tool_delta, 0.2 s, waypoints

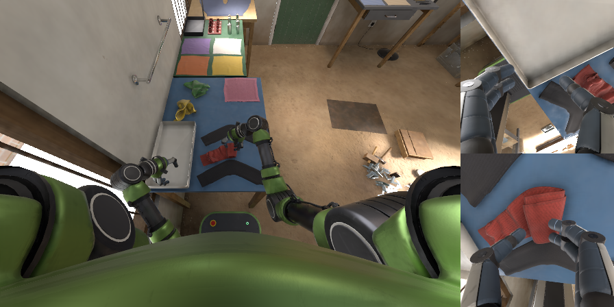R 6 747 421, -20 98 1, 98 20 -4, 33, tips 0 -26 146, 12 24 147, -12 24 147. L -284 693 247, 8 99 13, 51 -15 84, 66, tips 0 42 146, 12 -41 147, -12 -41 147. Base. Head 0 63. Camera 1575, 0 89 45, 100 0 0

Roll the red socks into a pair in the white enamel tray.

R500518502509501503501t500499500i500501500m500501500 L500500500500500500499t500500500i500501500m500501500 B500500500 E501500
